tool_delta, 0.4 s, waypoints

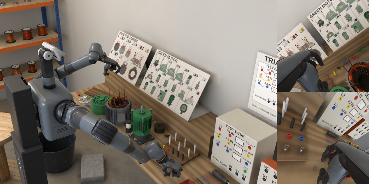R 180 1262 1386, -1 100 -1, 100 1 8, 8, tips 17 29 107, 25 63 109, 6 44 75, -13 40 67. L -174 1003 2076, 0 100 0, -79 0 -62, 28, tips 17 -16 108, 27 -78 109, 6 -44 75, -13 -40 66. Base. Camera 1292, 0 48 88, 100 0 0

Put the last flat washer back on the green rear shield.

R507501532499500500501t500500500i500500500m500500500r500500500 L499500500500500500501t500500500i500500500m500500500r500500500 B500500500
